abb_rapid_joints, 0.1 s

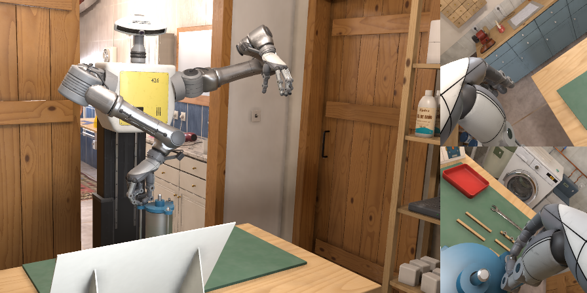R joints 84 42 -100 100 -106 97 -17, 521 -195 183, 0 0 -100, 8 -100 0, 1, tips 18 39 122, 19 64 124, 7 49 68, -11 47 60. L joints 70 97 -40 136 87 -80 61, 521 341 553, 0 0 -100, -100 0 0, 104, tips 9 10 133, 25 -112 135, 7 -113 135, -11 -113 131. Torso joints 929. Base. Camera 1878 -829 626, -81 56 -16, 56 83 4
T_ROB_R: MoveAbsJ [83.5,41.7,-100.2,99.8,-105.5,96.6,-17.4], vmax, fine, tool0;
T_ROB_R: g_MoveTo 0.7;
T_ROB_R: Set_thumb [17.8,39.2,122.0];
T_ROB_R: Set_index [19.1,63.5,123.7];
T_ROB_R: Set_middle [7.2,48.6,67.7];
T_ROB_R: Set_ring [-10.7,47.0,60.2];
T_ROB_L: MoveAbsJ [69.8,97.3,-40.3,135.9,86.6,-79.6,61.5], vmax, fine, tool0;
T_ROB_L: g_MoveTo 103.7;
T_ROB_L: Set_thumb [8.8,9.9,133.1];
T_ROB_L: Set_index [24.9,-112.5,134.8];
T_ROB_L: Set_middle [6.5,-112.5,135.3];
T_ROB_L: Set_ring [-11.4,-113.2,131.3];
Set_torso [928.6];
Set_base [0.0,0.0,0.0];

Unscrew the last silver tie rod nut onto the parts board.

T_ROB_R: MoveAbsJ [88.0,44.9,-105.7,110.8,-118.8,88.0,-33.0], vmax, fine, tool0;
T_ROB_R: g_MoveTo 0.0;
T_ROB_R: Set_thumb [18.5,46.7,119.4];
T_ROB_R: Set_index [20.8,55.0,120.0];
T_ROB_R: Set_middle [7.2,47.9,68.2];
T_ROB_R: Set_ring [-10.7,47.1,60.2];
T_ROB_L: MoveAbsJ [70.2,97.0,-40.2,135.5,86.9,-80.1,61.3], vmax, fine, tool0;
Set_torso [925.5];
Set_base [0.1,0.0,0.0];
